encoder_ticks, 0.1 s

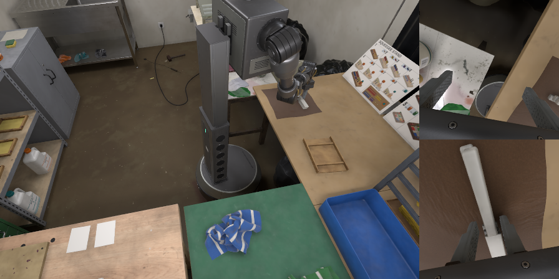R joints 22 -9 -32 70 -2 -98 -44, 486 -43 871, -3 -13 -99, 98 -20 0, 34. L joints 24 -6 10 82 -31 -107 23, 549 232 942, 0 0 -100, 0 -100 0, 110. Torso joints 944. Base. Camera -466 -911 1864, 21 60 -77, 93 -37 -4
2298,1951,1678,2840,2027,934,1549,34,2320,1985,2160,2982,1690,825,2314,110,944,0,0,2048

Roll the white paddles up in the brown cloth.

2297,1953,1684,2870,2024,906,1545,34,2320,1986,2137,2969,1693,844,2328,99,944,0,0,2048
